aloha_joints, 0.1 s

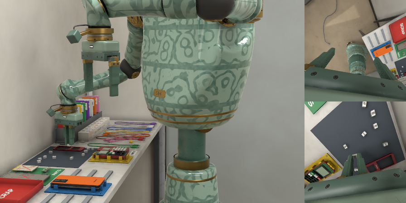R joints -25 38 13 99 69 -94 2, 226 -481 64, 0 -1 -100, 38 -93 1, 12. L joints 90 34 -89 102 124 -109 103, 441 135 360, 0 0 -100, 0 -100 0, 110. Torso joints 499. Base. Camera 1001 1070 503, -60 -78 -16, -79 61 0
[1.568, 0.588, -1.560, 1.775, 2.158, -1.909, 1.801, 1.00, -0.428, 0.669, 0.220, 1.727, 1.197, -1.639, 0.030, 0.11, 0.499, 0.000, 0.000, 0.000]

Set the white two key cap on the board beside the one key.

[1.569, 0.589, -1.560, 1.776, 2.159, -1.909, 1.802, 1.00, -0.539, 0.700, 0.176, 1.840, 1.176, -1.577, -0.255, 0.08, 0.499, 0.000, 0.000, 0.000]
